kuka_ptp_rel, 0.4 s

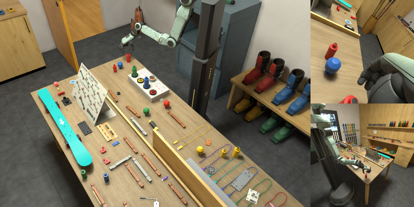R joints -3 9 93 24 -74 -41, 599 120 939, 0 0 -100, 73 68 0, 56, tips 19 19 149, 31 93 150, 8 94 150, -13 48 79. Torso joints 812. Base. Camera -771 1651 2298, 40 -58 -71, -82 -57 0

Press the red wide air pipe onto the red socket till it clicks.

PTP_REL {A1 0.01, A2 -0.59, A3 -2.55, A4 0.38, A5 2.88, A6 -1.37}
GRIP(50.3)
SET_thumb({thumb_x -0.1, thumb_y 4.8, thumb_z 0.0})
SET_index({index_x 0.0, index_y -2.7, index_z 0.0})
SET_middle({middle_x 0.0, middle_y -3.0, middle_z 0.0})
